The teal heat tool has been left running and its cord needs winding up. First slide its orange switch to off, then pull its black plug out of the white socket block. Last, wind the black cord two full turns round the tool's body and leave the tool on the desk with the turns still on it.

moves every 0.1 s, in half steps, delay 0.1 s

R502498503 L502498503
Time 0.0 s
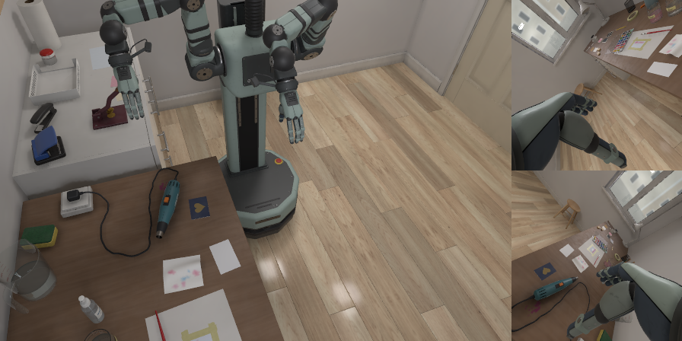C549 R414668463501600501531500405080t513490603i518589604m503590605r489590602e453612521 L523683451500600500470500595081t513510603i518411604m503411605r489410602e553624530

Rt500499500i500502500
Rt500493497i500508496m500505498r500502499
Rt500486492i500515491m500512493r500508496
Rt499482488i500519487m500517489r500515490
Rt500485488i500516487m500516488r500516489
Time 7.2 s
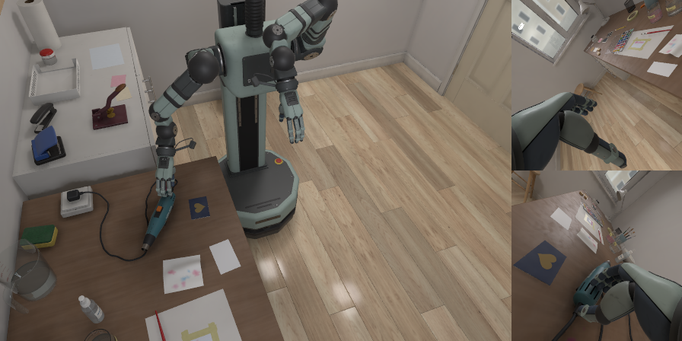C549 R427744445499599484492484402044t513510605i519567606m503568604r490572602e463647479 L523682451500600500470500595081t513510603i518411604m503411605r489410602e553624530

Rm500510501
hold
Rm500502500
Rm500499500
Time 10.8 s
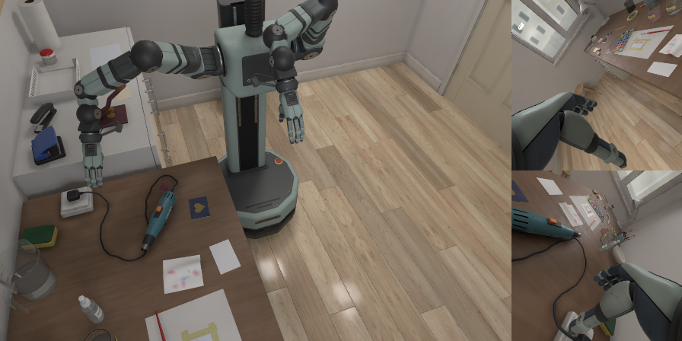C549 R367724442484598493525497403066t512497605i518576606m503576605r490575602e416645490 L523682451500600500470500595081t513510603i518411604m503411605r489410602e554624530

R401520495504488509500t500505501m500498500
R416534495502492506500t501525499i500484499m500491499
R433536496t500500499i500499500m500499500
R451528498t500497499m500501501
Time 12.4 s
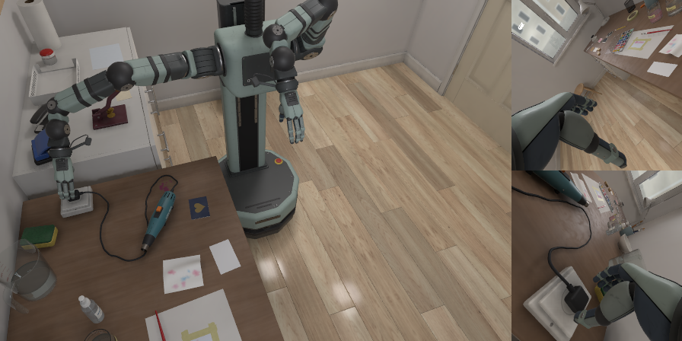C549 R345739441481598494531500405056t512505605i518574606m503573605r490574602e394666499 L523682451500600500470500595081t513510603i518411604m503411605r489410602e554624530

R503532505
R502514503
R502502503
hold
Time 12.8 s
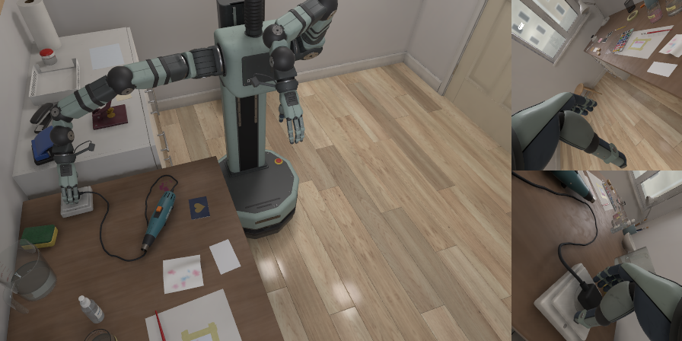C549 R345745442481598494531500405056t512505605i518574606m503573605r490574602e393670499 L523682451500600500470500595081t513510603i518411604m503411605r489410602e554624530

hold
hold
hold
hold
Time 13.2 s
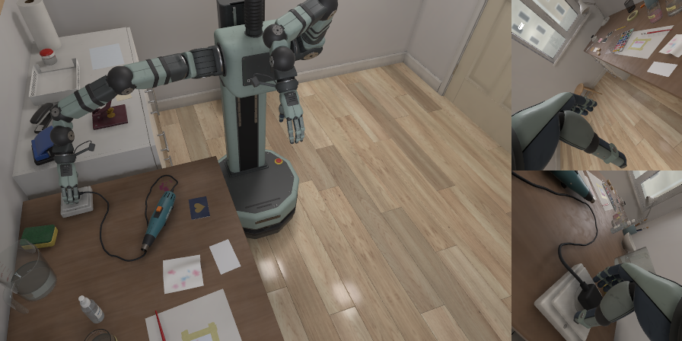C549 R345745442481598494531500405056t512505605i518574606m503573605r490574602e393670499 L523682451500600500470500595081t513510603i518411604m503411605r489410602e554624530

hold
Rt500501500i500498500m500496500r500496500
Rt500503500i500496500m500495500r500495500
Rm500495500r500495500
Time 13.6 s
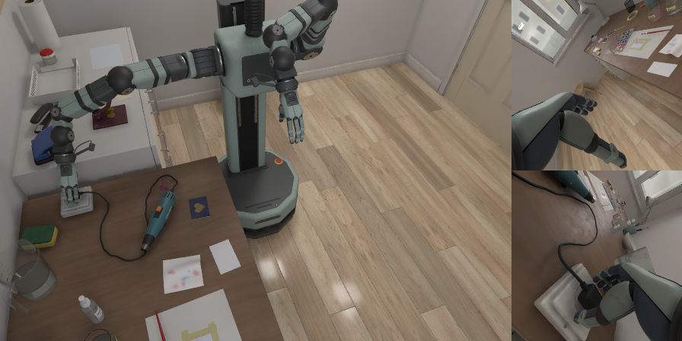C549 R345745442481598494531500405053t512506605i518572606m503571605r490571602e393670499 L523682451500600500470500595081t513510603i518411604m503411605r489410602e554624530

Rt500503500i500496500m500495500r500495500
Rt500503500i500496500m500495500r500495500
Rt500503500i500496500m500495500r500495500
Rt500503500i500495500m500495500r500495500
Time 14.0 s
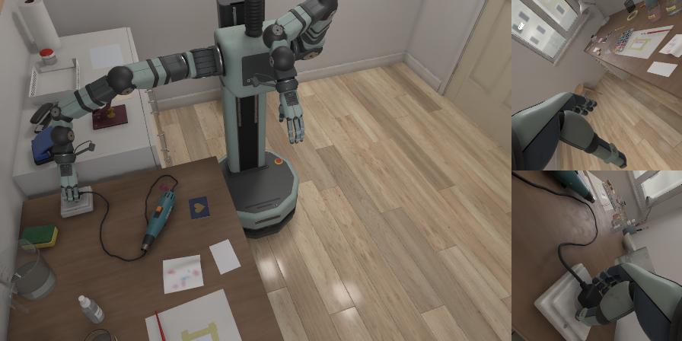C549 R345745442481598494531500405045t512509605i518568606m503566606r490566602e393670499 L523682451500600500470500595081t513510603i518411604m503411605r489410602e554624530

Rt500504500i500495500m500495500r500495500
Ri500494500m500494500r500495500
Rt500504500i500494500m500497500r500495500
Rt500505500i500494500m500500499r500500501
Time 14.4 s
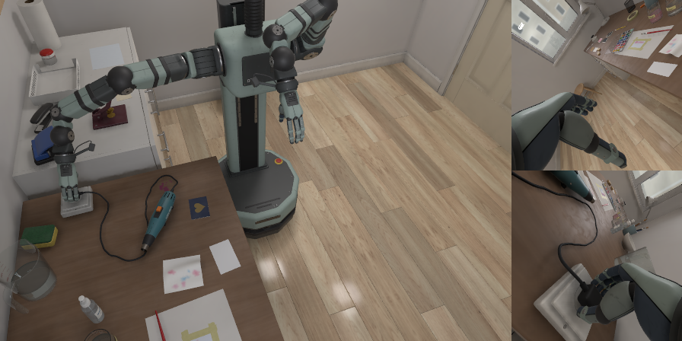C549 R345745442481598493531500405036t513512605i518562606m503561606r490561602e393670499 L523683451500600500470500595081t513510603i518411604m503411605r489410602e554624530

Rt500505500i500499500r500501500
Rt500506500
Rt500503499
Rt502523493i499483495m500493498r500496499
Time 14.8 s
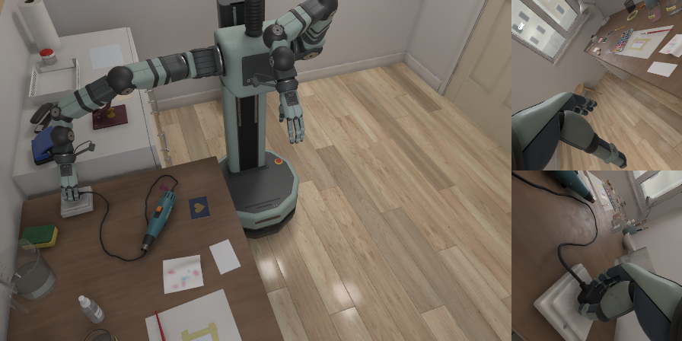C549 R345745442481598494531500405032t513517605i518561606m503562605r489562602e393670499 L523682451500600500470500595081t513510603i518411604m503411605r489410602e554624531

Rt505543478i499469488m501485495r500493498
Rt509553462i499461480m501480492r501490497
hold
Rt509552462i499461480m500480492r501491498
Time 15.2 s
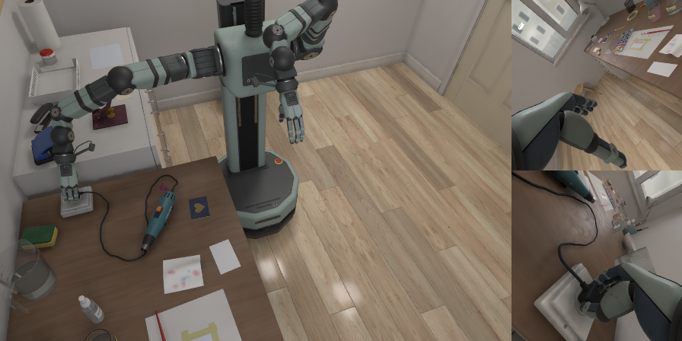C549 R345746442481598494531500405027t513520604i517559605m504560605r490560602e393670499 L523682451500600500470500595081t513510603i518411604m503411605r489410602e554624531

hold
Ri499461479
hold
hold
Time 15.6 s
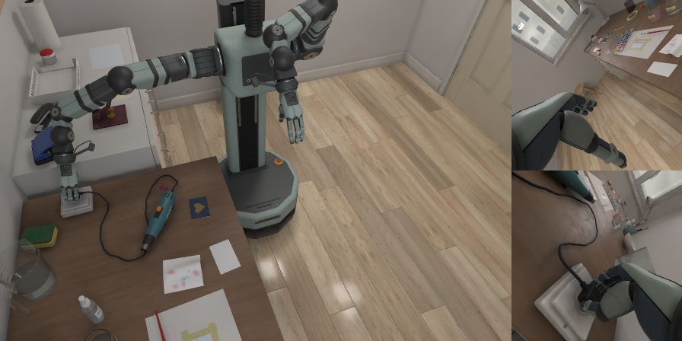C549 R345746442481598494532500405027t513520604i518559606m503560605r490560602e393670499 L523682451500600500470500595081t513510603i518411604m503411605r489410602e554624531

R502488503
R502480503
R504474502
R505464504
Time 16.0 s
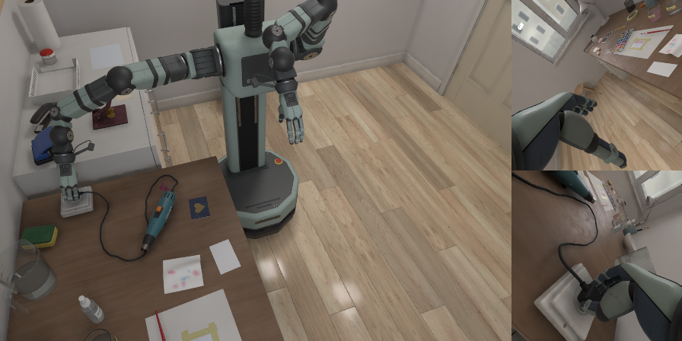C549 R345745442481598494532501405027t513520604i517560606m503560605r490560602e393669499 L523683451501600501470500595081t513510603i518411604m503411605r489410602e554624531

R505450504t509552460i499462480m501481492
R505442504
R505456504
R501472502
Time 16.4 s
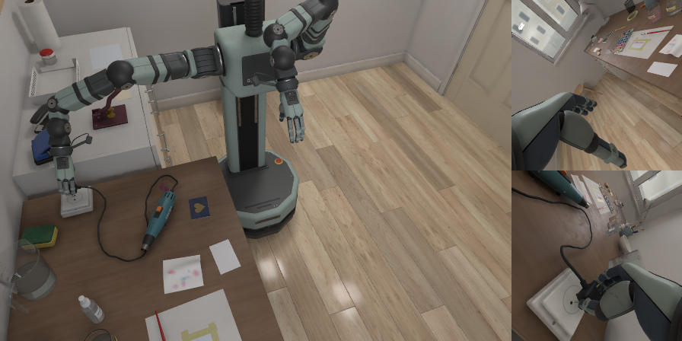C549 R345736443480598493531500405026t517520604i517560606m502559605r490557602e394665499 L523682452500600500470500595081t513510603i518411604m503411605r489410602e554624531

R500484500
hold
Rt502551461i500460479r500494499
hold
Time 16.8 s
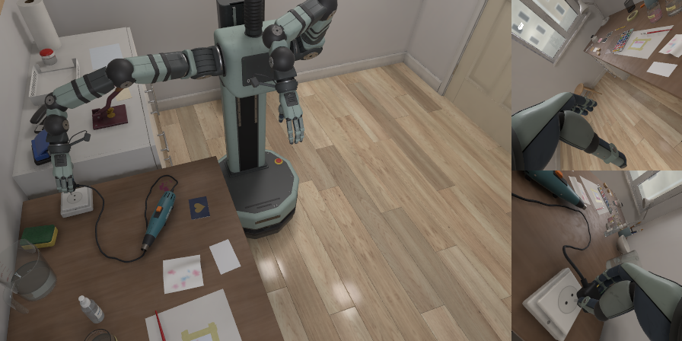C549 R345734442481598494531500405025t520521604i517561606m502558605r490556601e395663499 L523683451500600501470500595081t513510603i518411604m503411605r489410602e554624530

hold
Rt500551462i500460479r501493498
R504490502 L503496505498504501500t500497501i500503501m500503500r500504500
R508476502498496497500 L508492509498510501500t500494501i500507501m500507500r500507500
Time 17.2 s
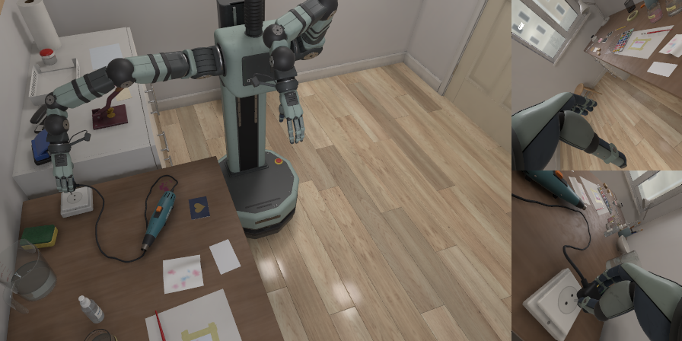C549 R345734442481598494531500405025t519521604i516561606m502558605r490556602e395663499 L523683451500600500470500595081t513510603i518411604m503411605r489410602e554624530

R519448500495492492500 L517484515497520502500t500490501i500510501m500510500r500510500
R529418500492488488500 L527474523493532504500t500489500i500510500m500511500r500510500
R537392498492484484500e482476545 L535466527492542505500t500489500i500510500m500511500r500511500
R543380496491482482500e472488552 L540464529492546505500t500489500i500510500m500511500r500511500
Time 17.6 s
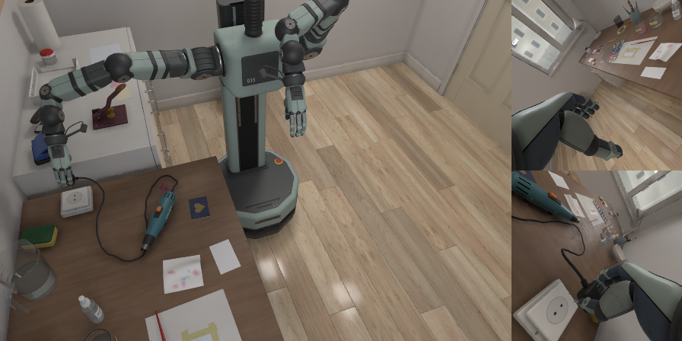C549 R349722441488599489537494407026t518521604i517560606m502558605r490556602e394660502 L527679454498600497487503599064t513499605i518423605m503422605r490421602e563622534

R543378496490482480500e465512549 L539464530492548505500t500489500i500511500m500512500r500511500
R540382495490482480500t500551462e470524539 L536464529490550507500t500493500i500503500m500502500r500505500
R543386496490480480500e479526523 L533464529490550507500t502473494i500514498m500507498r500505500
R551388498490478480500e491522504 L530462528490546507500t499500500i500502500m500502500r500502500
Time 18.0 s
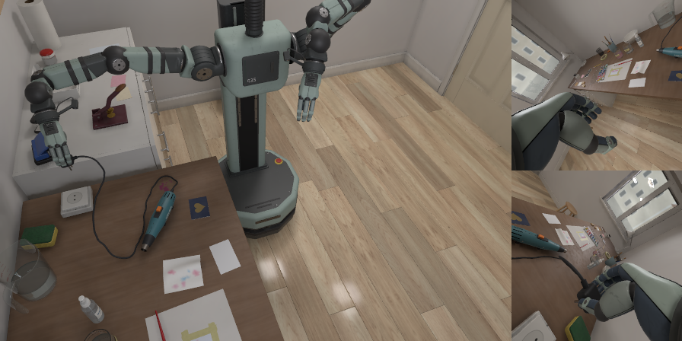C549 R360694438506598480549480415026t516521604i517560606m502559605r490557602e387661513 L535670460491599491526511596039t513484604i518434605m503432605r490432602e587624546

R560394501490478480500e500510493 L526460526487544506500t500501500i500503500m500504500r500504500
R569402500491478482500e507496488 L518458524484542505500t499509502m500502501r500502500
R578410499491476482500e508486490 L511456524482540505500
R585418499489474483500i499462480m502481492e511486488 L503454522479538504500
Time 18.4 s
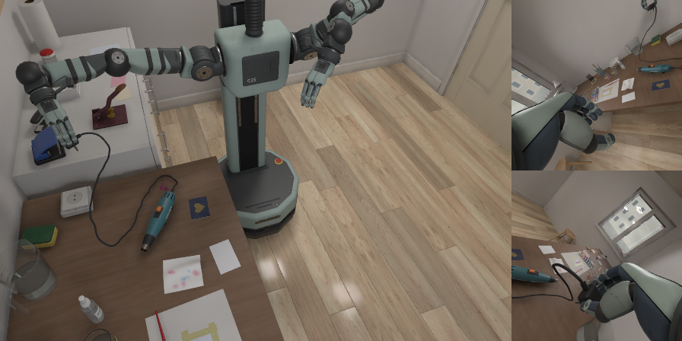C549 R372676437520595476557469424026t512520604i517560605m502559605r490559602e388661511 L538662464485598486551520584036t513485604i518437605m503436605r490436602e595628551

R594426501489472483500e512488485 L494452520477536505500
R601434501489472483500e512490482 L487450520476534506500
R609438503489472483500e512486485 L483450518473532506500
R615442504487470484500i498465482 L480450518471530507500
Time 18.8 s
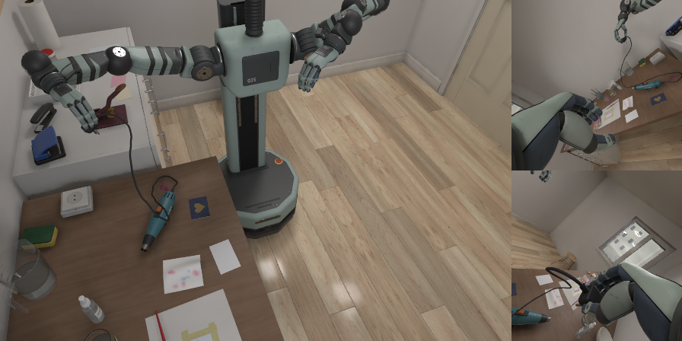C549 R395659436538589475567454441026t507519603i518557605m504559605r490561603e391657508 L536651468475593472571537560036t513485605i518437605m504437605r490436602e602632555

R615446504487470484500 L478450517473528506500
R618446504489470483500 L476448518471528507500
R618448504490470485500e522462497 L475450516471528507500
R616450505488470486500t515554463i498468483m500482493r500488496e520458506 L475454514471528507500
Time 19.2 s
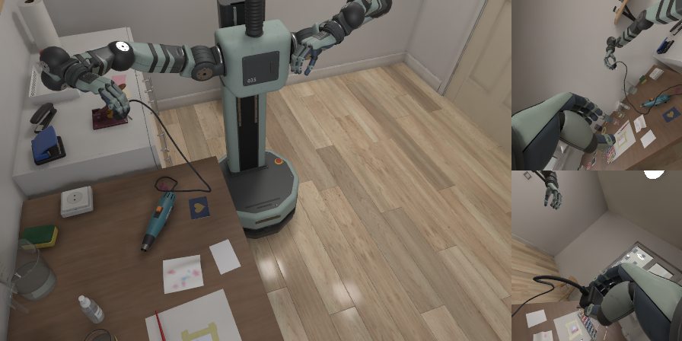C549 R419648437553582478572443461026t504519603i518555605m504559605r490562603e395651507 L530640470464584460579550536036t513485605i518437605m504437605r490436602e605634555

R613452508488472486500e517462511 L476458511473526506500
R611456509488472486500t517554463e517472501 L475462509473524506500
R610460512487472487500 L471470507474520508500
R610466512488472489500t517554462r500489497 L469476504474518508500
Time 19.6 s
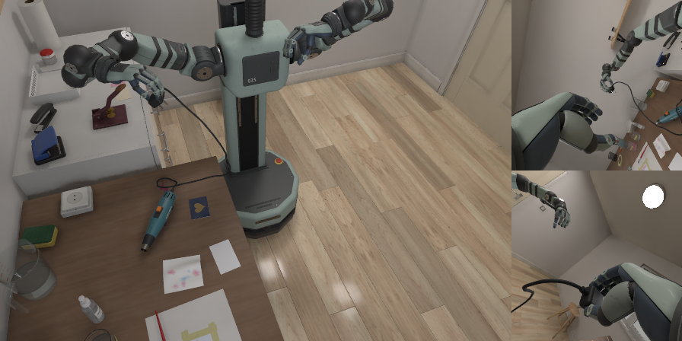C549 R440640438563576482573435478026t505518603i518556605m504559605r490562602e398645508 L525633472454575453581558513036t513485605i518437605m504437605r490436602e605636553

R610472514487472492500e528486477 L470484498476514506500
R607474518487472492500 L468488495477512505500
R607476521485474491500t516554461 L465492494477512505500
R604480520486474493500 L465494494477510505500
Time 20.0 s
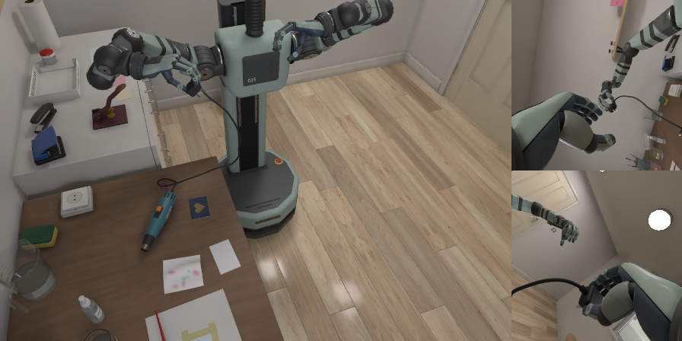C549 R466633441571569489570428502026t508518603i518556605m504559605r490561602e406640502 L517629470445563445578562493036t513485605i518437605m504437605r490436602e604638547

R607480521486472493500e543500460 L464496492478508507500
R607480521487472492500t513555460i498466482e546506458 L466498491478508507500
R605480522487474492500 L466498491477510505500
R602480521486474493500 L466496491477508505500
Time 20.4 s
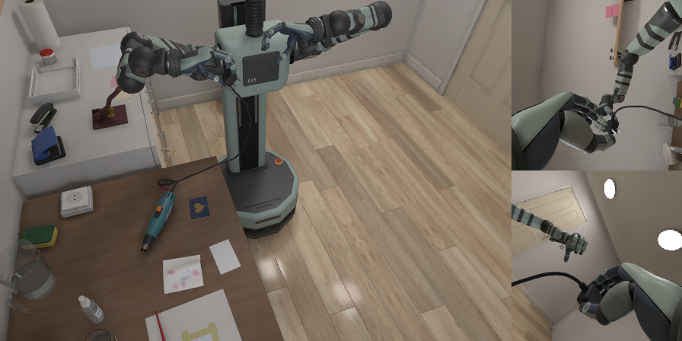C549 R485630444576565497565426520027t514518604i518557606m504558605r490558601e413640496 L510628468439552440575563479036t513485605i518437605m504437605r490436602e602639543

R589482519487478494500t508554461i498465480r500494499 L471496495480508506500
R562488514492484495500 L481498496486506504500
R535492510495492496500 L490498499492502503500
hold
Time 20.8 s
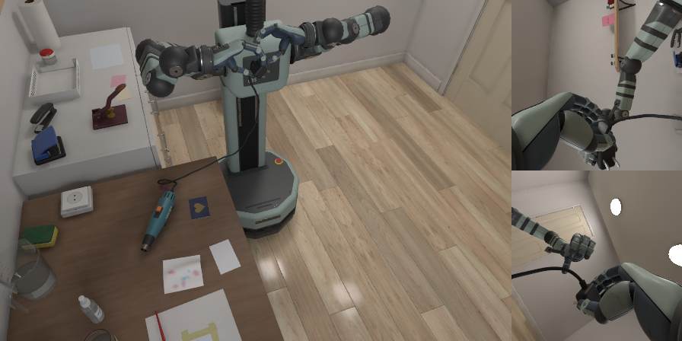C549 R502627447578563503558426535026t519519603i518558606m504557605r490555601e425641488 L504628466435543438572562468036t513485605i518437605m504437605r490436602e599640538

Rt503554461i498463480m500485493r500495499
hold
hold
Rr500494498 L501500502
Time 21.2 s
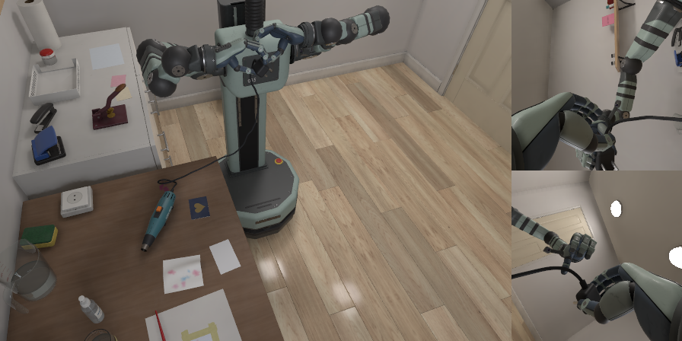C549 R502626447578562502557426536026t518519603i518558606m504557605r490555602e426641487 L504628466435542437571562468036t513485605i518437605m504437605r490436602e599640538

hold
R501500504
hold
R502500506
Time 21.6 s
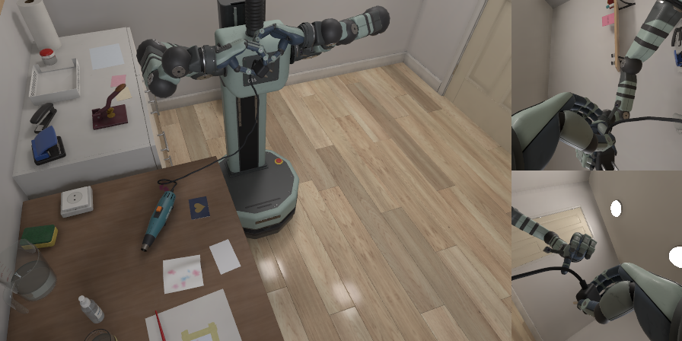C549 R502626447578562502557426535026t518519603i518558606m504557605r489555602e426641487 L504628466435542437571562468036t513485605i518437605m504437605r490436602e599640537

Rt503554462
hold
L499500503497500499500
L493504497491500497500
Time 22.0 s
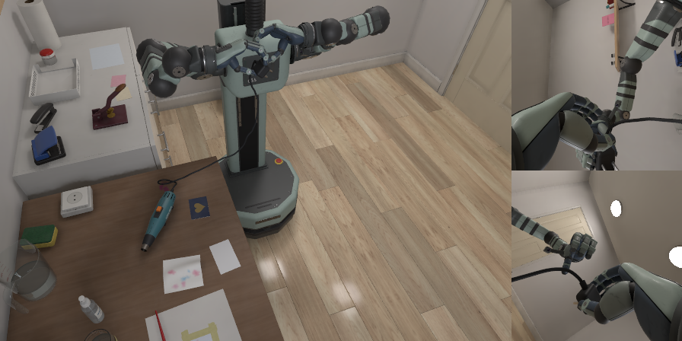C549 R502627447578562502557426535026t517518604i518558606m504557605r489555602e426641487 L504628466435542437571562468036t513485605i518437605m504437605r490436602e599640537

L485512491482500495500
L476516485481500496500
L474520479485500495500e480510470
L476516478491500497500
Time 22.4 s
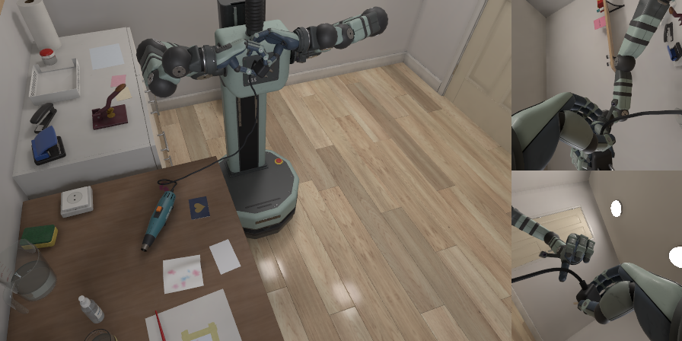C549 R502627447578562502557426535026t517518604i518558606m504557605r489556602e426641487 L499631462436537432573555461036t513485605i518437605m504437605r490436602e596640534

L481510482
Rt503554462r501493498 L489504490
hold
hold
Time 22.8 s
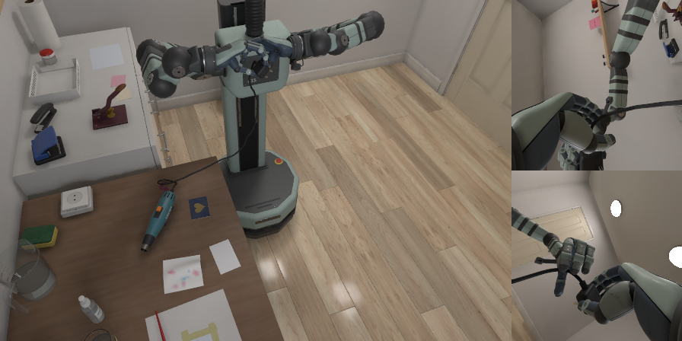C549 R502627447578562502557426535026t516518604i518558606m504557605r489556602e426641487 L496633459436536432574554460036t513485605i518437605m504437605r490436602e593641531

hold
hold
hold
L502498506
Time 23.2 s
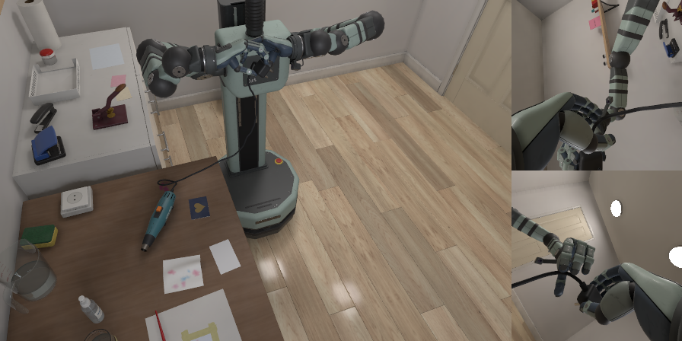C549 R502627447578562502557426535026t513519603i518558606m504558605r489558602e426641487 L496632459436536432574554460036t513485605i518437605m504437605r490436602e593641531

hold
hold
hold
Lt500496500i500504500m500504500r500504500
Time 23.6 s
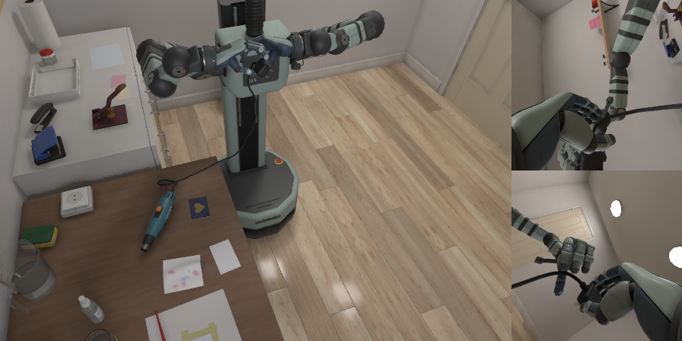C549 R502627447578562502557426535027t513519603i518558606m504558605r489558602e426641487 L497632459436536432574554460036t513485605i518437605m504437605r490436602e594641531

Lt500494500i500505500m500505500r500505500
Li500505500m500505500r500505500
Lt500495500i500505500m500505500r500505500
Lt500495500i500505500m500505500r500505500
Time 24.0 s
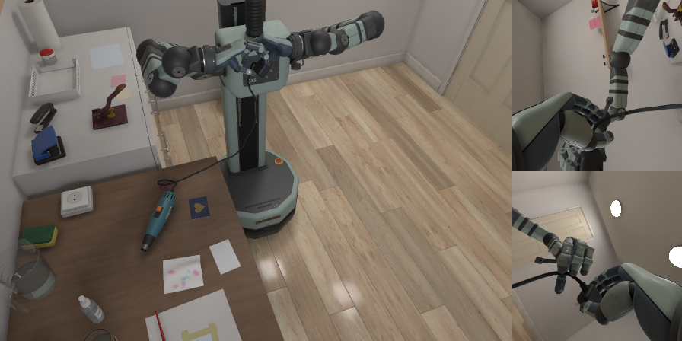C549 R502627447578562502557426535027t513519603i518558606m504558605r489558602e426641487 L497632459436536432574554460025t513479605i518442605m504442605r490441602e594641531

Li500505500m500505500r500505500
Lt500496500i500505500m500505500r500505500
L502498503t500496500i500505500m500505500r500505500
Lt500495500i500505500m500505500r500505500
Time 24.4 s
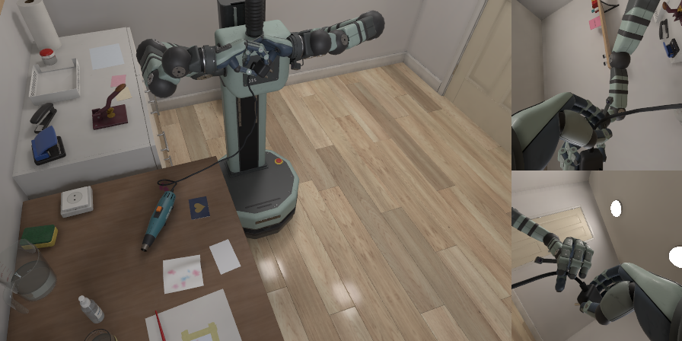C549 R502627447578562502557426535027t513519603i518558606m504558605r489558602e426641487 L496632459436536432574554460015t513475605i518447605m504447605r490446602e594641531

Lt500495500i500506500m500505500r500505500
Lt500495500i500506500m500505500r500505500
Lt500495500i500506500m500505500r500505500
Lt500495500i500505500m500505500r500505500
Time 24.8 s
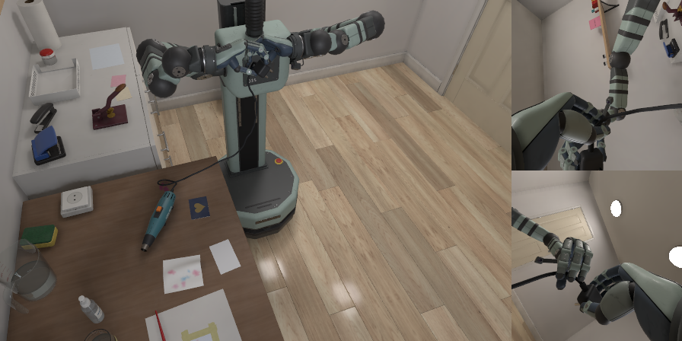C549 R502627447578562502557426535027t513519603i518558606m504558605r489558602e426641487 L497632459436536432574554460002t513469605i518455606m504454606r490453602e594641531

Lt500495500m500504500r500505500
Lt500494498i500505498m500502499
Lt503474487i498517492m500508495r500506500
Rt508554463i498464480r502490496 Lt507457468i496529482m501514491
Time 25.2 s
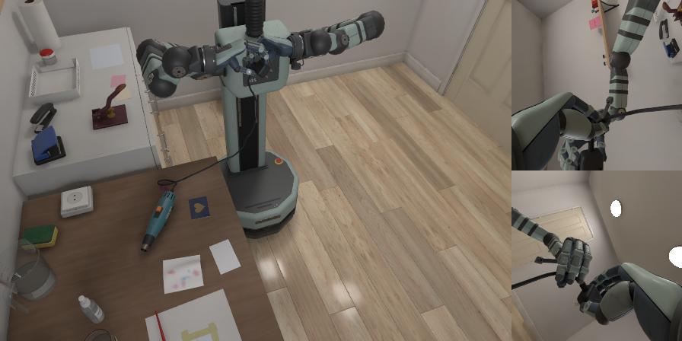C549 R502627447578562502557426535027t513519603i518558606m504558605r489558602e426641487 L497632459436536432574554460000t513464604i518459605m503458604r489458603e594641531

Lt511451452i495534474m502518489
Lt512454454m502515491
Rr500492497 Lt512457456
Li495531476
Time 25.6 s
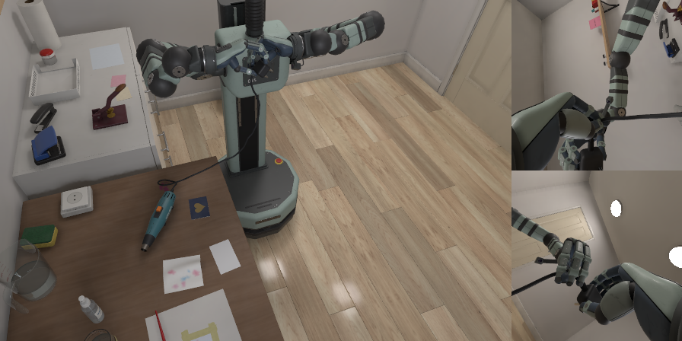C549 R502627447578562502557426535027t513518604i518558606m504558605r491558602e426641487 L497632459436536432574554460000t512458602i518462604m504463603r489460603e594641531

hold
hold
hold
Rt502536486i499478492m500491497r500496499
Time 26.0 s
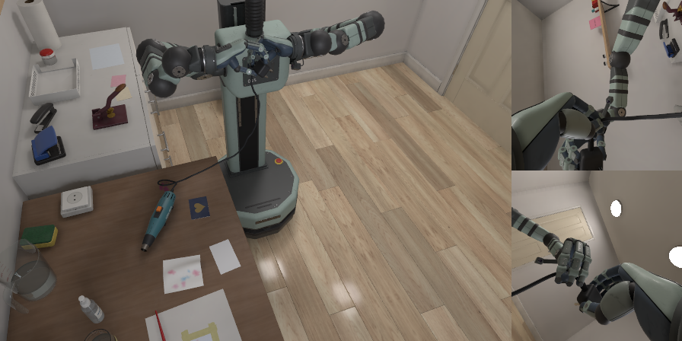C549 R502627447578562502557426535027t513518604i518558606m504558605r490558601e426641487 L497632459436536432574554460000t512458601i518462604m504464602r489461603e594641531

Rt500504500i500498500m500499500r500499500
Rt500499500i500501500m500501500r500501500
Lm501510493
Rt499501499i500501500m500501500r500502500 Lt511460458m501508495
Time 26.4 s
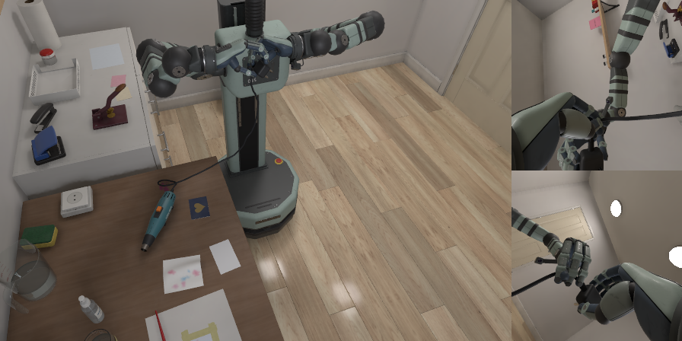C549 R502627447578562502557426535031t514515604i519560606m504560605r490559602e426641487 L496632459436536432574554460000t512456601i518462604m504467600r489462603e594641531

Rt499500499m500501500
Rt499497499i500504500m500504500r500504500
Rt499494500i499507499m500509500r500508500
Rt499493501i499509499m500510500r500510500
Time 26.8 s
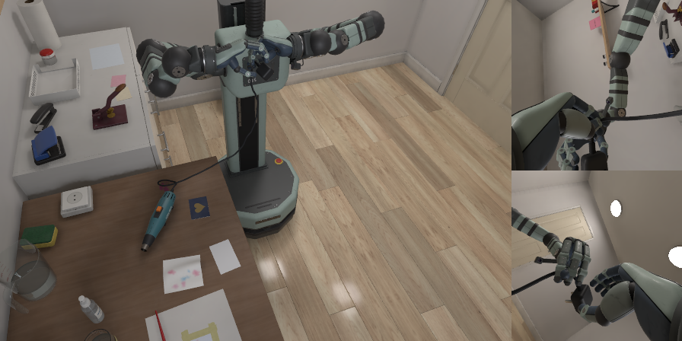C549 R502627447578562502557426535037t514513603i519563606m504564605r490563602e426641487 L497632459436536432574554460000t512455600i518462604m504469599r490462603e594641531

Rt499497501i499505499m499506500
Rm499501500r499503500 Lt512462460
Ri500499500r499499500
Rt500501500m500498500
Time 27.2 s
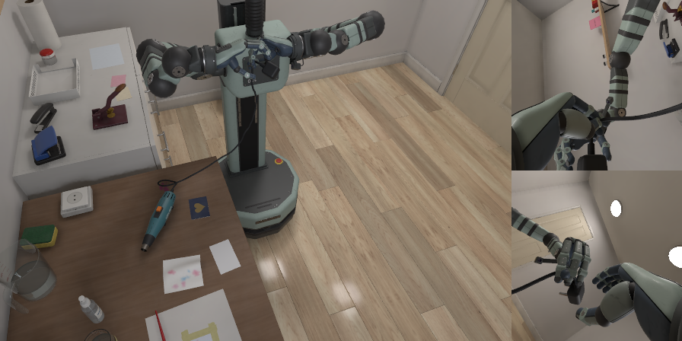C549 R502627447578562502557426535046t513510604i518568605m503569605r490570602e426641487 L497632459436536432574554460000t512455600i518462604m504469599r490462603e594641531

Rt500501500
hold
hold
hold
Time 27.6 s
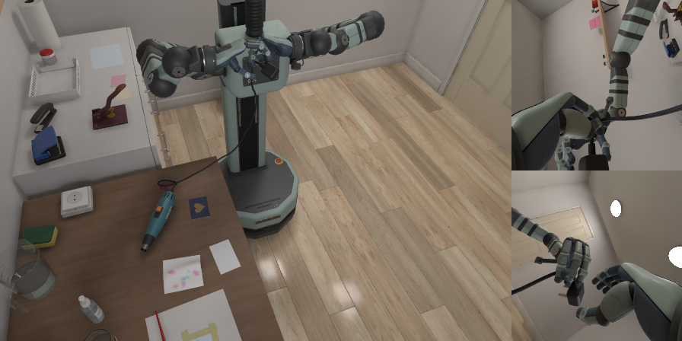C549 R502627447578562502557426535044t513511604i518568605m503568605r489569602e426641487 L497632459436536432574554460000t512455600i518462604m504469599r490462603e594641531

hold
hold
hold
hold
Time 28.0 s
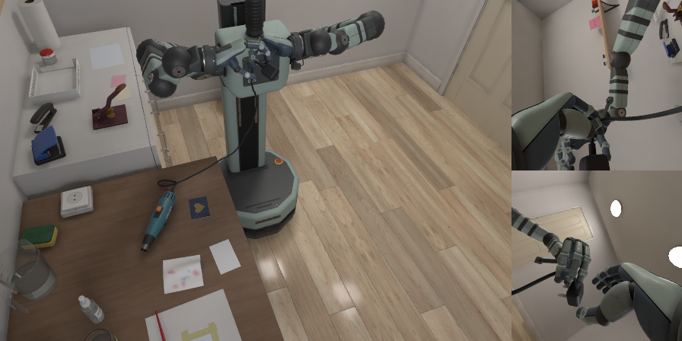C549 R502627447578562502557426535044t513511604i518568605m503568605r489569602e426641487 L497632459436536432574554460000t512455600i518462604m504469599r490462603e594641531

hold
hold
hold
hold
